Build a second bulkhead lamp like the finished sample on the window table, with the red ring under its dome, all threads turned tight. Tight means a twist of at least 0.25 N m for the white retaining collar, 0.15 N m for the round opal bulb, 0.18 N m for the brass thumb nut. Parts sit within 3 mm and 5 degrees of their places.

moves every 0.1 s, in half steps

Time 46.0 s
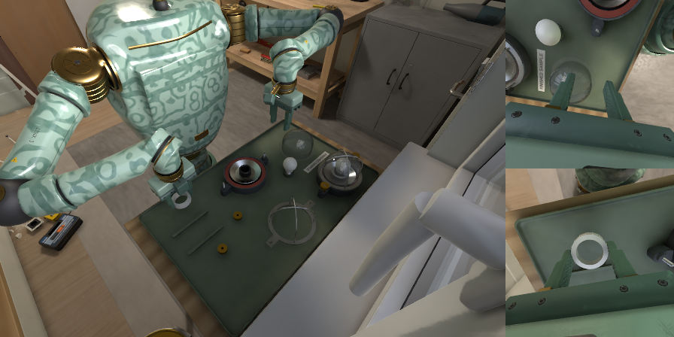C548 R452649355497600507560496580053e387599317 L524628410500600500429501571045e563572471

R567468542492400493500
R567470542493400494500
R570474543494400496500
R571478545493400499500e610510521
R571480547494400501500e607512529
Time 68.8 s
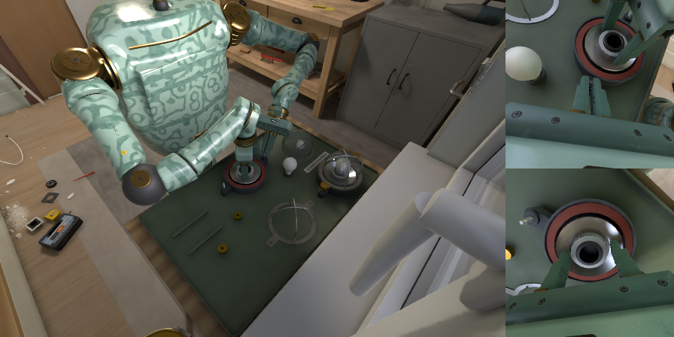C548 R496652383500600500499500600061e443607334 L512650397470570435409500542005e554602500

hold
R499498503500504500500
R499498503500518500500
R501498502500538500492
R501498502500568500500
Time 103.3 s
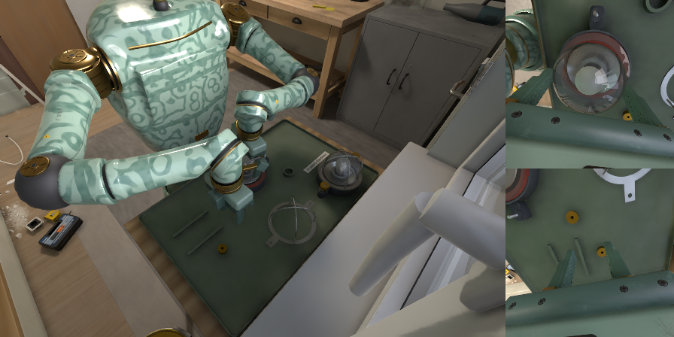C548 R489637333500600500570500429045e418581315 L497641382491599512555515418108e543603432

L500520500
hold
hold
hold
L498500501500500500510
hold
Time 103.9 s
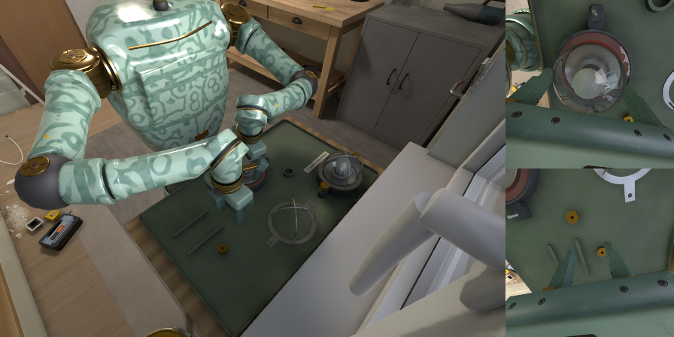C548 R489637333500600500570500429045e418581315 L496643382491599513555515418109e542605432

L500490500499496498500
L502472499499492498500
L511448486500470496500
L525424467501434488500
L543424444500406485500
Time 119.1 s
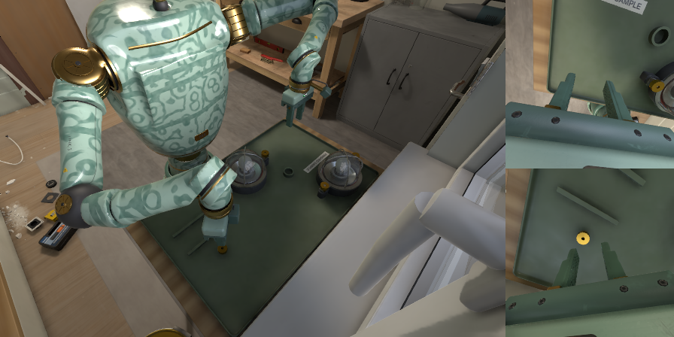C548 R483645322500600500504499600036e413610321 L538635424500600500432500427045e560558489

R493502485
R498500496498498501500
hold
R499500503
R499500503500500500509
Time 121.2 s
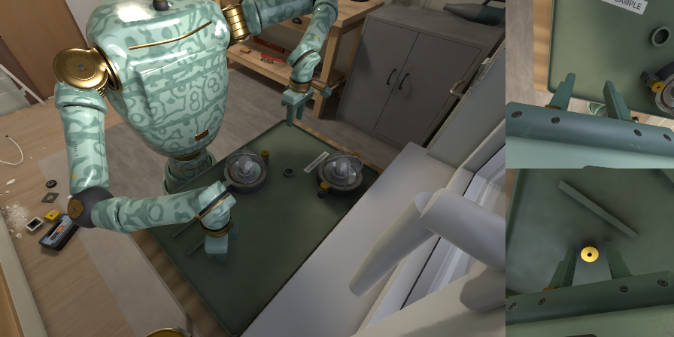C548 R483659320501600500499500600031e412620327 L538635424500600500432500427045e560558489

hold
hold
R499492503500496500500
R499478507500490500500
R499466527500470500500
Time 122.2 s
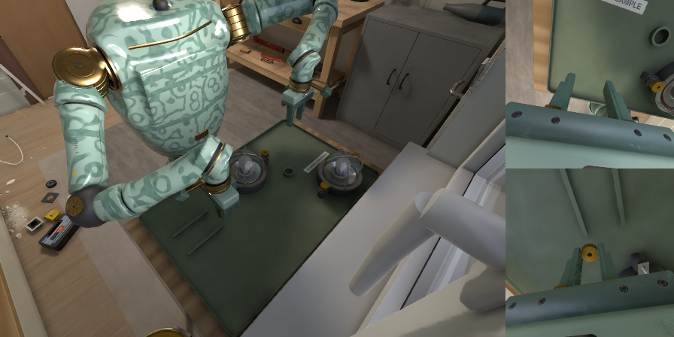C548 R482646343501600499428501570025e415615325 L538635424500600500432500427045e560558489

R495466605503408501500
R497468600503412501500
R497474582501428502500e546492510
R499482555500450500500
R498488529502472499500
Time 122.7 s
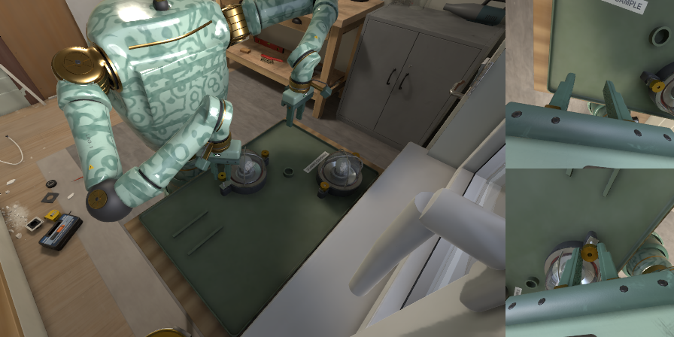C548 R480639366501600500400501505025e426612326 L538635424500600500432500427045e560558489

R499494512
R499498503500498500500
hold
hold
R498514501
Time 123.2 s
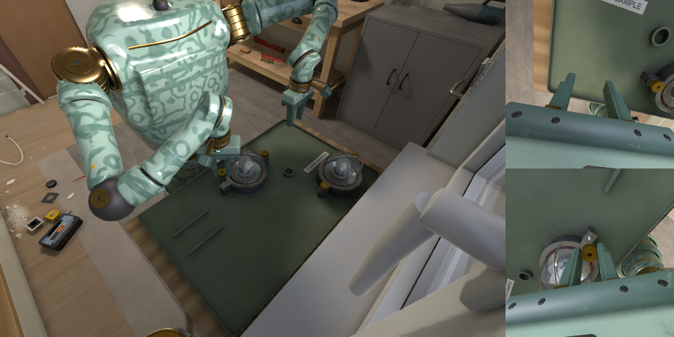C548 R480638368501600500400501501025e427612326 L538635424500600500432500427045e560558489

R498528501
R498532501
R500528500
R500520500
R499514503
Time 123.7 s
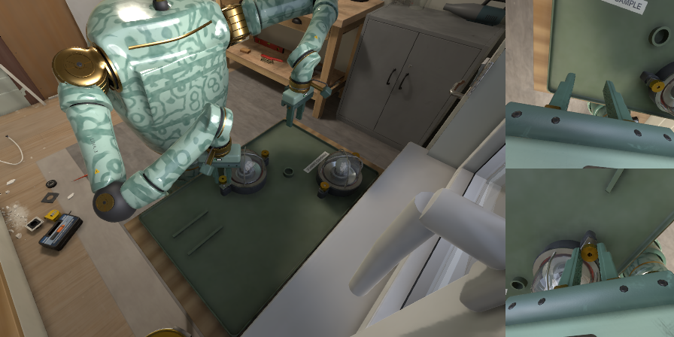C548 R480646368501600500400501501025e424619330 L538635424500600500432500427045e560558489

R499508503
hold
hold
R501504502
R501508502
R498510501
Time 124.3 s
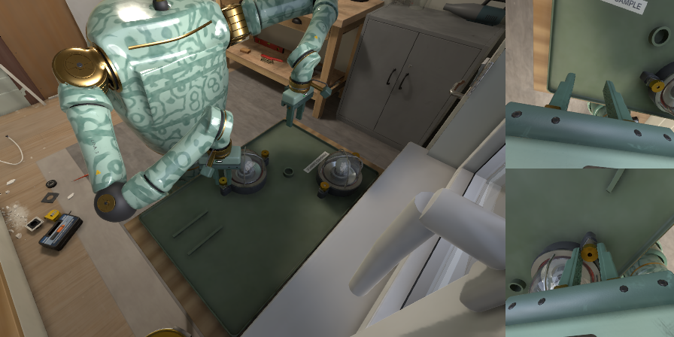C548 R480648368501600500400501501025e423621331 L538635424500600500432500427045e560558489

R498510501
R499506503
hold
hold
L490500493500498500491
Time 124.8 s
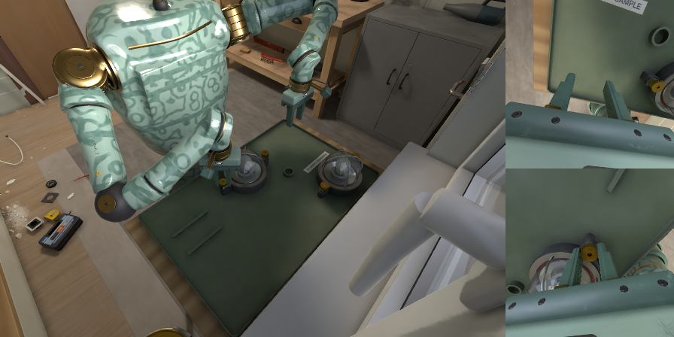C548 R480649368501600500400501501024e423622332 L538635424500600500432500426045e560558489

L478502481500496500500
L462502464500494500500
L448504447500490500500
L436504435498488501500
L430504431498488501500
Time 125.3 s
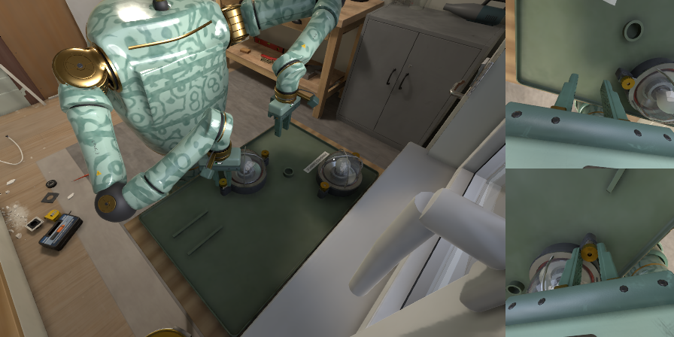C548 R480649368501600500400501501024e423622332 L524636410500600500439500421036e560554470

L431504434498488501500
L438504440498488501500
L455504459498492501500
L473500475498496501500
L488498488
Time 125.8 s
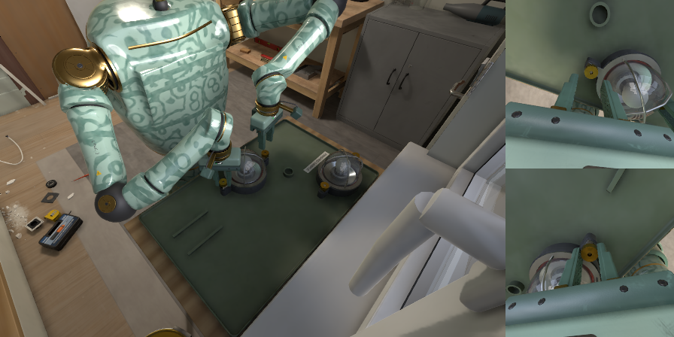C548 R480649368501600500400501501024e423622332 L512637398500600500445500416036e554552449

L497500497500498500500
hold
hold
hold
hold
L503510501
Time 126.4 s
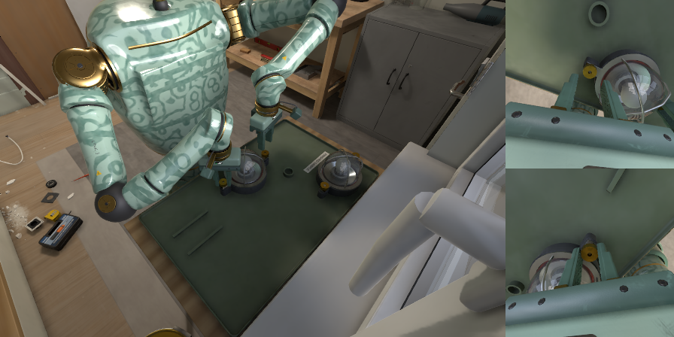C548 R480649368501600500400501501024e423622332 L512638398500600500446500416036e554552448

L502524499
L502538499
L500544500
L498536501
L499524503
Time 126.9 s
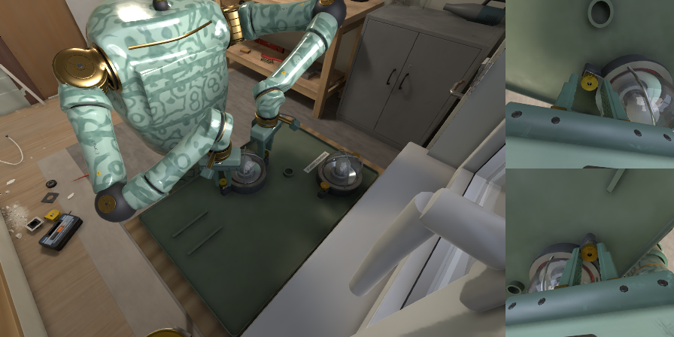C548 R480649368501600500400501501024e423622332 L512648397500600500446500416036e554558446

L501512502
hold
hold
hold
L500498500500500500476
hold
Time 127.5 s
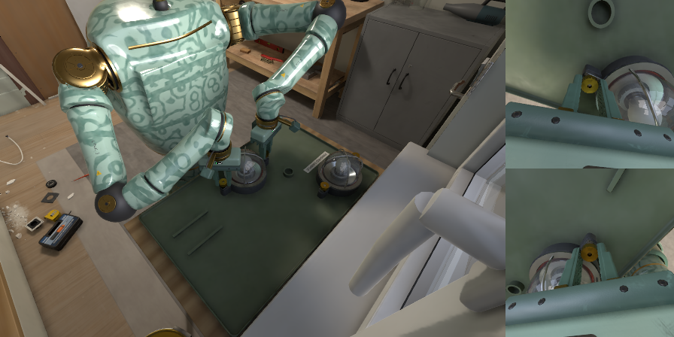C548 R480649368501600500400501501024e423622332 L513649397500600500446500416025e555560445

hold
hold
R501502502500512500500 L498500501500514500500
R500502500500534500500 L498500501500536500500
R500502500500562500500 L498500501500562500500
R500502500500590500500 L498500501500588500500
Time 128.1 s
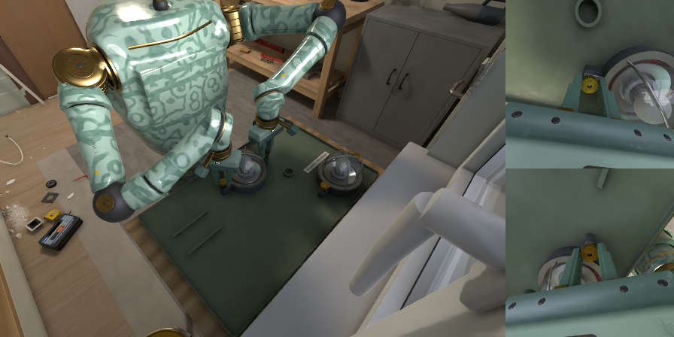C548 R480649368501600500404501526024e423620330 L513649397500600500425500434025e555561446

R500502500500604500500 L498500501500602500500e512530512
R500500500500608500500 L498500501500608500500
R500500500500608500500 L498500501500608500500
R500500500500608500500 L500500500500606500500
R499500498500606500500e501472487 L500500500500606500500
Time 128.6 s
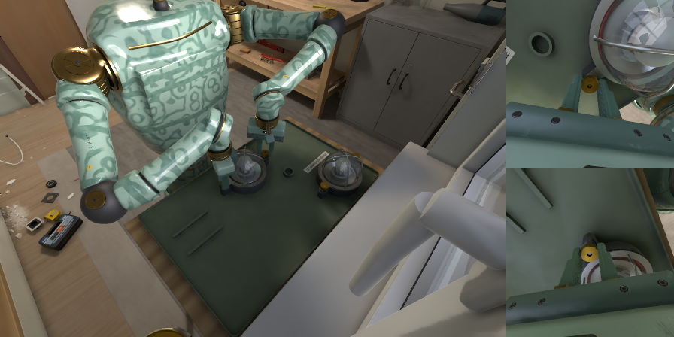C548 R480649368501600500471500596024e423611325 L512649397500600500404501527025e557569448

R497500499500606500500 L500500500500608500500
R497500499500606500500 L500500500500608500500
R498500501501606502500e502476490 L500500500500606500500
R498500501501608502500 L500500500500606500500
R498500501500606500500 L501500502500606500500
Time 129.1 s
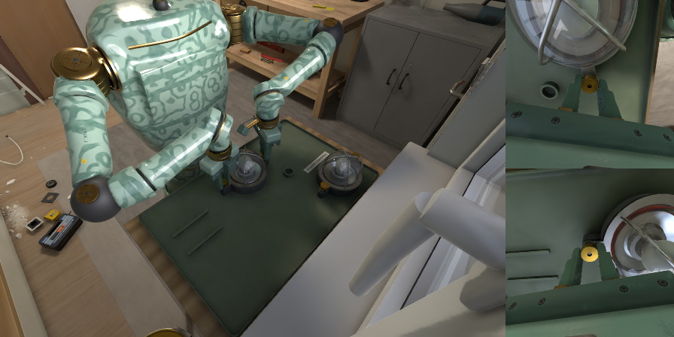C548 R480649368501600500567499574024e424604322 L512649398500600500474501597025e558575450

R498500501500606500500 L500500500500608500500
R498500501500608500500e503478492 L500500500500608500500
R498500501500608500500 L500500500500606500500
R498500501500606500500 L500500500500606500500
R498500501500606500500 L500500500500606500500
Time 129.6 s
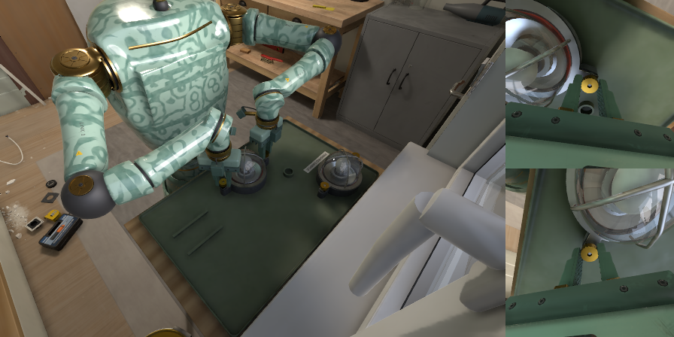C548 R480649368501600500598499481024e425596319 L512649398500600500569500572025e559581452

R499500503500608500500e503482497 L500500500500608500500
R499500503500606500500 L500500500500608500500
R499500503502606499500 L500500500500606500500
R499500503502608499500 L500500500500606500500
R499500503500606500500 L500500500500608500500
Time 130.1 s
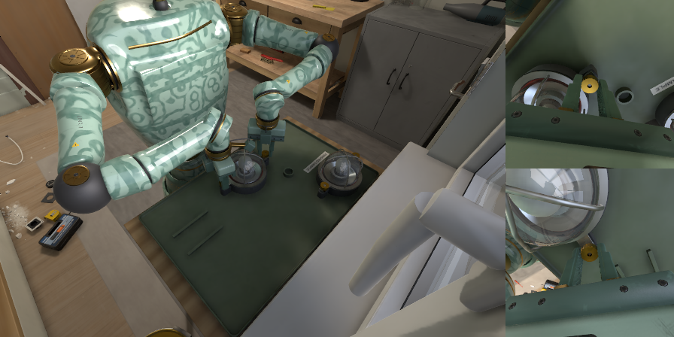C548 R480649368501600500534500406024e426589318 L513649398500600500598500478025e558587453

R499500503500606500500e506482499 L498500501500608500500
R501500502500606500500 L498500501498606501500
R501500502500596500500 L498500501500594500500
R501500502500574500500 L498500501500574500500
R501500502500546500500 L498500501500548500500
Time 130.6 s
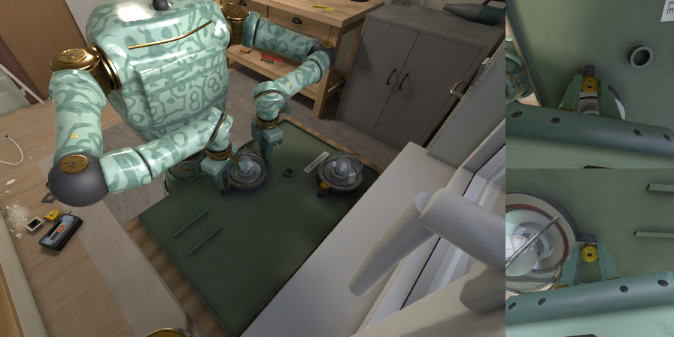C548 R480649368500600500447500415024e428584318 L513649398501600500543500410025e558592454

R501500502500520500500
L498500501500504500500
R501500502500500500500
hold
hold
R501500502500498500510 L498500501498500501510
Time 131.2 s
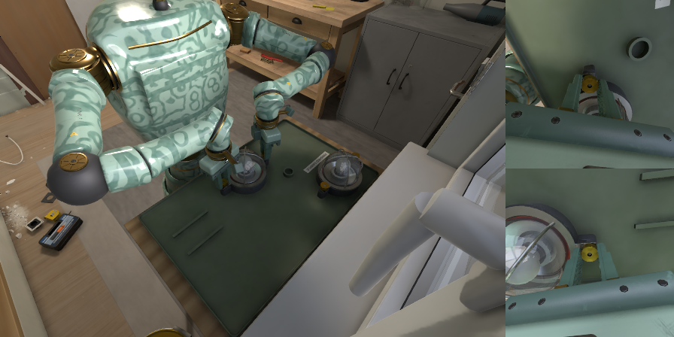C548 R480650368500600500439500421024e428583318 L513649398501600500534500406025e558592454

R501500502500498500509 L498500501498500501508
hold
hold
R500498500500486500500 L500498500500486500500
R500498500500460500500 L500498500500460500500
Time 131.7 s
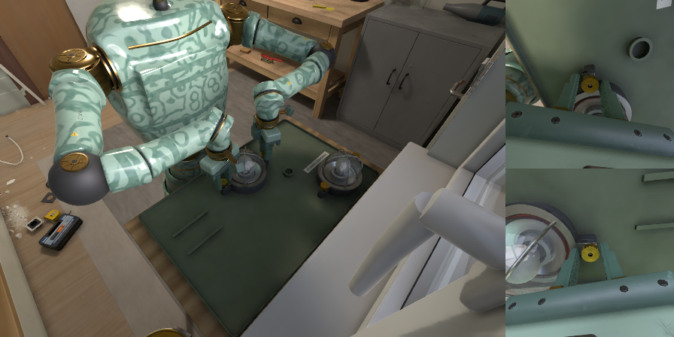C548 R480650368500600500443500418033e428583318 L513649398500600499538499407033e558592454

R498498501500432500500e493522499 L500498500500432500500
R497500499500408500500 L498500501500408500500
R499500498500392500500 L498500501500392500500
R500498500500388500500 L498498501500388500500
R500498500500388500500 L501498502500388500500
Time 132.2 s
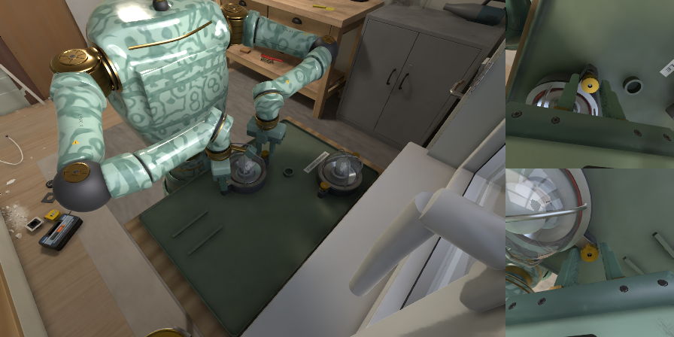C548 R480649368500600500527500404033e427589318 L512649398501600499595499470033e558587453

R498498501500388500500e493528503 L501500502500388500500
R498498501500388500500 L500500500500386500500
R500500500500388500500 L498498501500388500500
R500500500500388500500 L498498501498388501500e501484497
R499500503500386500500 L500500500498386501500
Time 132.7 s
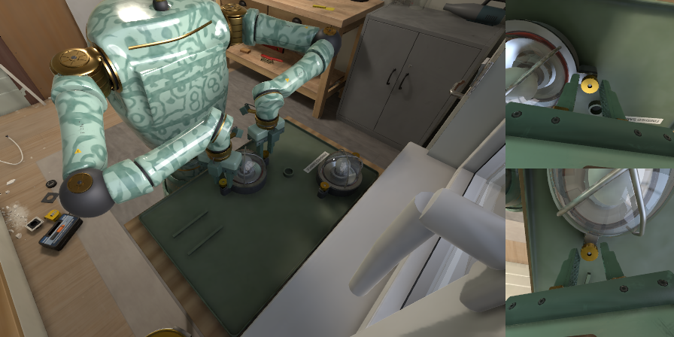C548 R480649368500600500597500478033e425596319 L512649398500600499572500570033e559581452

R501498502500388500500e495530509 L500500500500388500500
R500500500500388500500 L498498501500388500500
R498500501500388500500 L498498501500388500500
R498500501500388500500 L500500500501388502500
R500500500500388500500e496532511 L500500500501388502500
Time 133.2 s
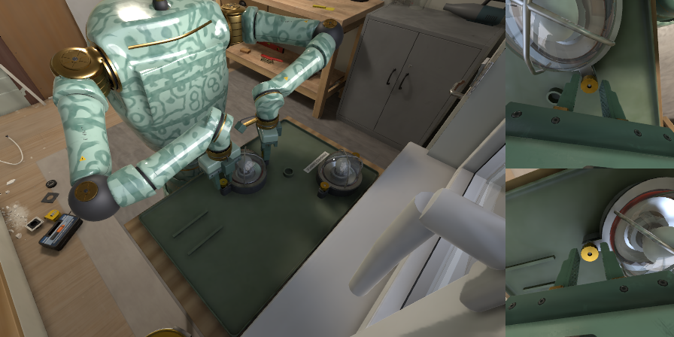C548 R480649368500600500566500575033e424603321 L512649397500600499472501596033e558575450

R500500500499386498500 L500498500500388500500
R498500501500388500500 L498498501500388500500
R499498503500388500500e498530514 L499498503500388500500
R501500502500400500500 L501498502500400500500
R500500500500422500500 L498500501500420500500
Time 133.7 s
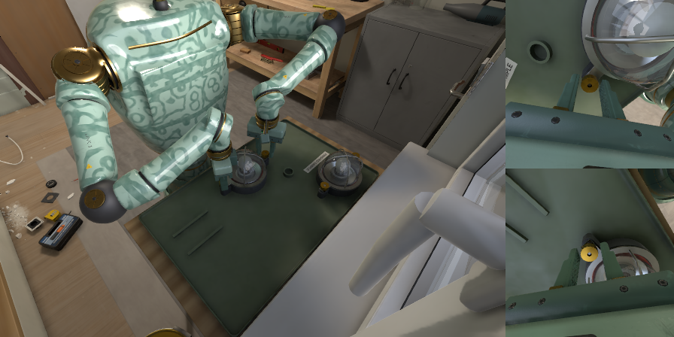C548 R480649368500600500467500595033e423611325 L513649398500600499403501524033e557568448

R498500501500448500500 L498500501500448500500
L500498500500478500500
R500498500500496500500
R500498500
hold
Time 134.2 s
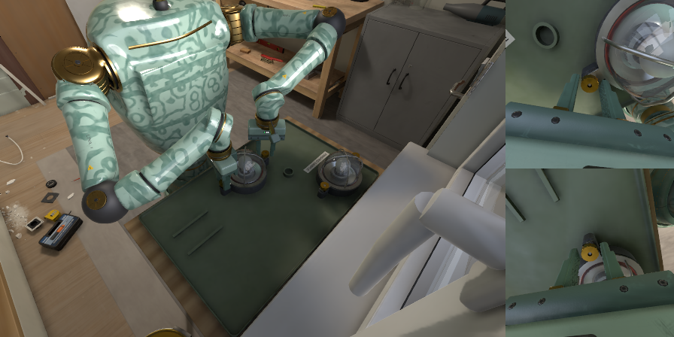C548 R480649368500600500446500584033e423613326 L513649398501600499400501501033e557566448

R498500501500500500479 L498500501500500500480
hold
hold
hold
R501500502500514500500 L498500501500514500500
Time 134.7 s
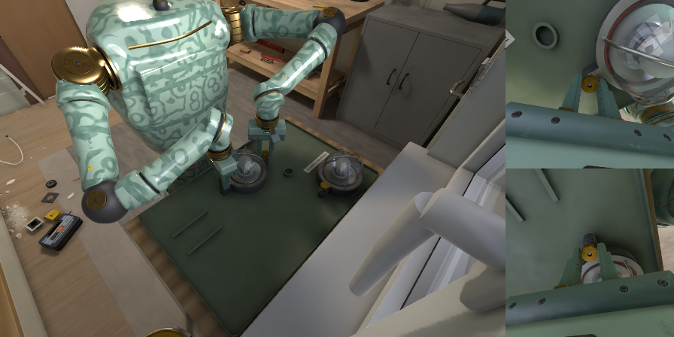C548 R480649368500600500447500585025e423613326 L513649397501600499400501502024e557566448

R501500502500540500500 L498500501500540500500
R501500502500568500500e501488493 L500500500500568500500
R501500502500594500500 L500500500500594500500
R501500502500608500500 L498500501500608500500
R501500502500612500500e501474488 L498500501500612500500
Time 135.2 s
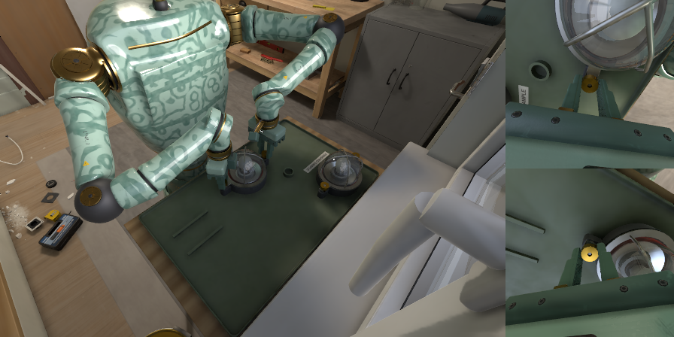C548 R480649368500600500524500597025e424607323 L513649397501600499432501573024e558571449

R501500502500612500500 L498500501500612500500
R500500500500612500500 L498500501500612500500
R500500500500612500500e502476490 L500500500500612500500
R500500500500612500500 L500500500500612500500
R500500500500612500500 L500500500500612500500
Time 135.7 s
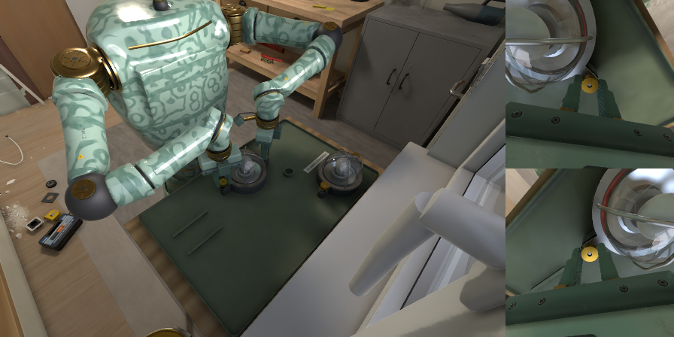C548 R480649368500600501597499525025e424600320 L513649397500600499532501595024e559577451

R500500500498614501500e506474493 L501500502500612500500
R500500500498612501500 L501500502500612500500
R500500500500612500500 L501500502502612499500
R500500500500612500500 L500500500500612500500
R500500500500612500500e505480496 L500500500500614500500e499530507
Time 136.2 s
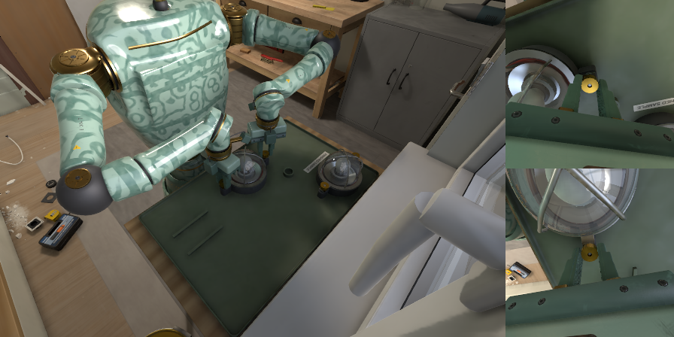C548 R480649368500600500568500426025e426592319 L513649398500600500599500517024e559583452

R498500501500612500500 L500500500500614500500
R498500501500612500500 L500500500500612500500
R498500501500612500500 L500500500500612500500
R498500501500612500500e507480501 L501500502500612500500
R498500501501602502500 L501500502500600500500
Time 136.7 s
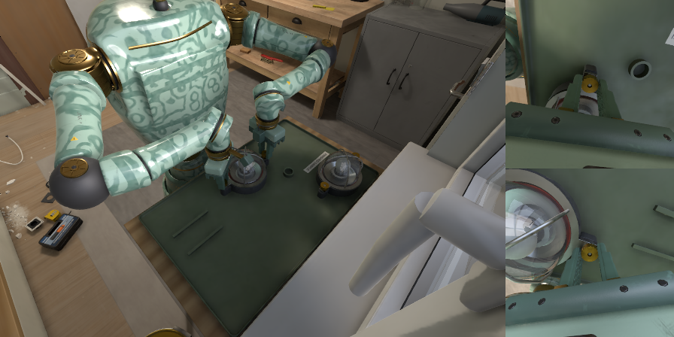C548 R480649368501600500468500405025e427586318 L513649398500600500562500421024e558590454

R498500501501582502500 L500500500500580500500
R498500501500552500500 L500500500500552500500
R498500501500522500500 L500500500500522500500
hold
hold
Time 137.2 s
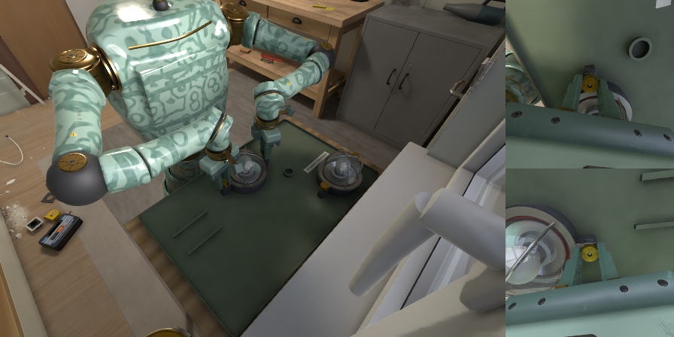C548 R480649368500600500439500421025e428583318 L513649398500600500534500406024e558593454

R499500503500498500510 L501500502500500500510
R499500503500498500508 L501500502500500500509
L498500501
R500498500
R500498500500496500500 L498498501500496500500
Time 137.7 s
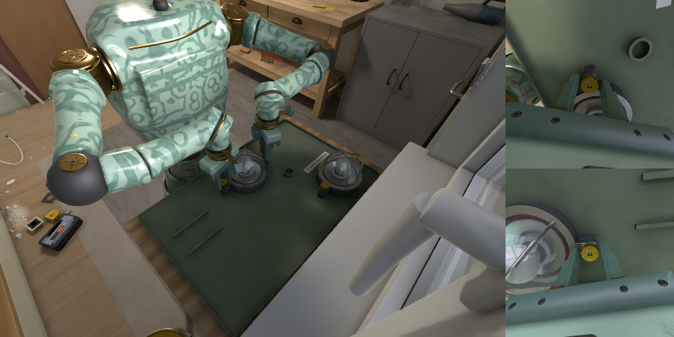C548 R480649368500600500440500420033e428583318 L513649398500600500534500406033e558593454

R500498500500474500500 L498498501500474500500
R500500500500448500500 L498500501500446500500
R500500500500420500500e496522502 L500500500500420500500
R498500501500398500500 L500498500500398500500
R498500501500390500500 L500498500500388500500
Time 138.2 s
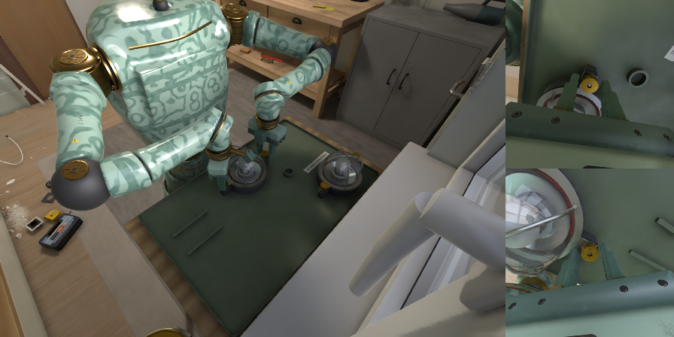C548 R480649368500600500505500400033e427587318 L513649398500600500587500451033e558589454

R500498500500388500500 L498500501500390500500
R500498500500388500500e495528504 L498500501500390500500
R498500501500388500500 L500498500500388500500
R498500501500388500500 L501498502500386500500
R500500500499388498500 L499498503500388500500
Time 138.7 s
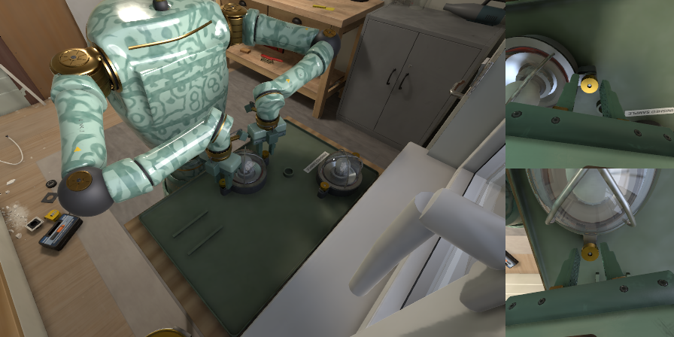C548 R480649368500600501590500457033e425594319 L513649398500600499585500553033e559583452

R501500502499388498500e496530506 L498500501500388500500
R498500501500388500500 L500500500500388500500
R500500500500388500500 L500498500500390500500
R500500500500388500500e498528510 L498498501500388500500
R499498503500388500500 L498500501500386500500
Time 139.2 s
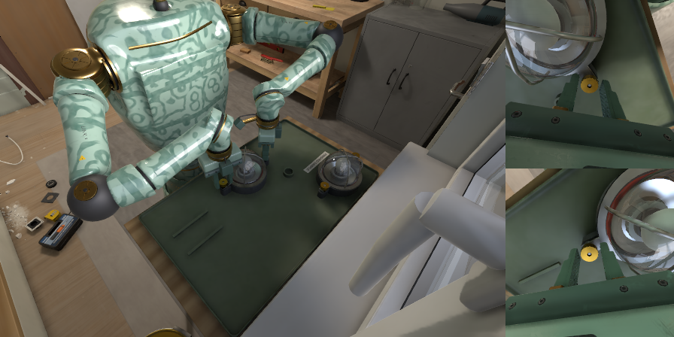C548 R480649368500600501580500559033e424601321 L513649398500600499494501600033e559576451

R498498501499388498500 L500500500500388500500
R500500500499388498500e496530511 L500498500500388500500
R500500500500390500500 L498498501501390502500
R500500500500388500500e498530514 L499498503501388502500
R499500503500392500500 L500498500500392500500
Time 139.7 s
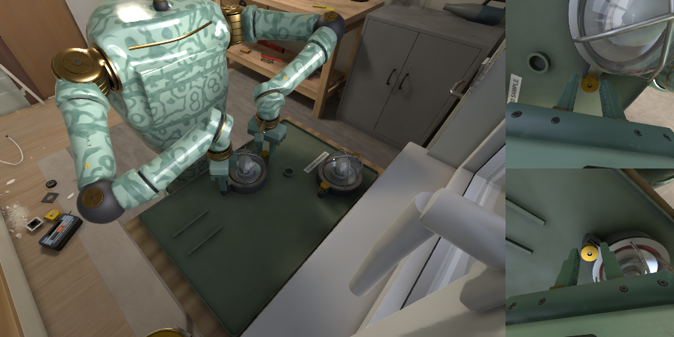C548 R480649368500600501486499599033e423609324 L513649398500600499409500542033e558570449

R498500501500410500500 L498500501500410500500
R500500500500434500500 L498500501500434500500
R500500500500464500500e499514507 L500498500500464500500e500500500
hold
hold
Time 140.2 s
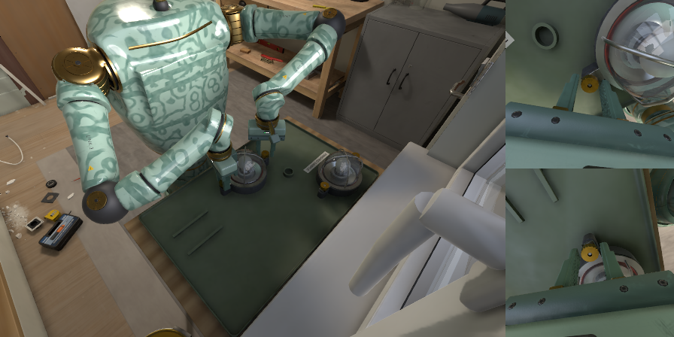C548 R480649368500600501447500585033e423613326 L513649398500600499400500502033e557567448

hold
R499498503500500500480 L498500501500500500479
hold
hold
hold
hold
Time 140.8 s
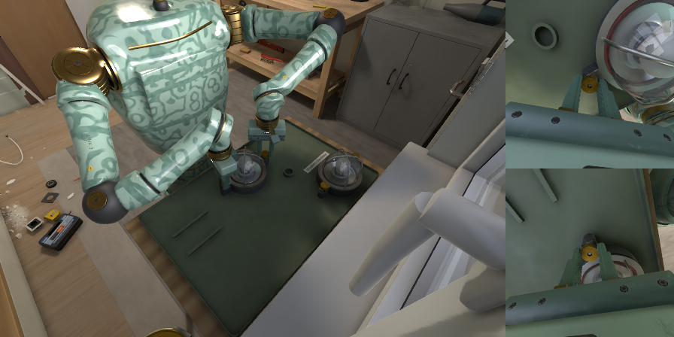C548 R480649368500600501447500585025e423613326 L513649397500600499400500502024e557567448

hold
R500500500500514500500 L500498500500514500500
R500498500499540498500 L501498502500540500500
R500498500499568498500 L501498502500568500500
R500498500500594500500e502476490 L500498500500592500500
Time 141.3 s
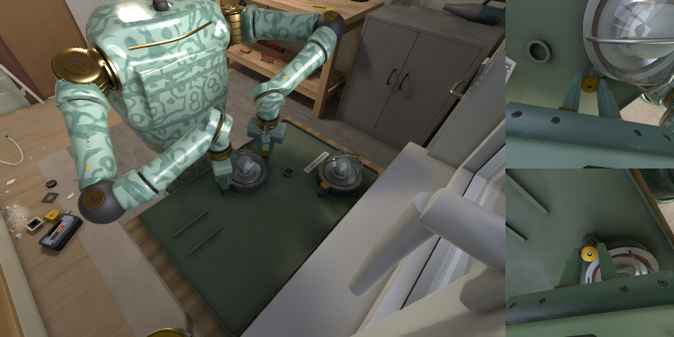C548 R480649368501600501484500599025e423611324 L513649398500600499408500540024e557569449

R498498501500608500500 L500498500500606500500
R498498501500610500500 L500500500500612500500
R499498503500612500500e506472489 L499498503500614500500
R499498503501612502500 L499498503500612500500
R499498503501612502500 L498498501500612500500
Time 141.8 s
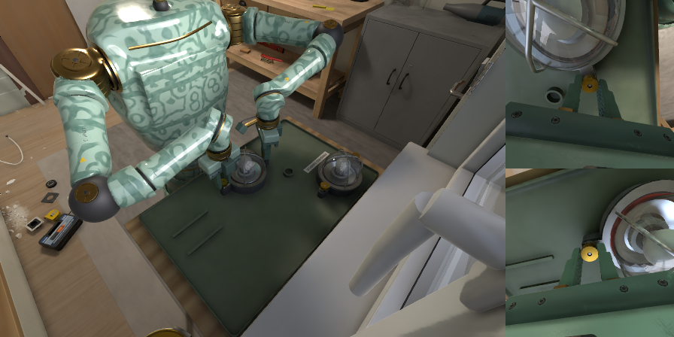C548 R480649368501600501578499562025e424603321 L513649398500600500490500600024e558575450

R500498500500612500500e506474493 L500498500500612500500
R500498500500612500500 L500498500500612500500
R500498500500612500500 L498498501500612500500
R500498500500612500500e505476496 L498498501500612500500
R500498500500612500500 L498500501500612500500
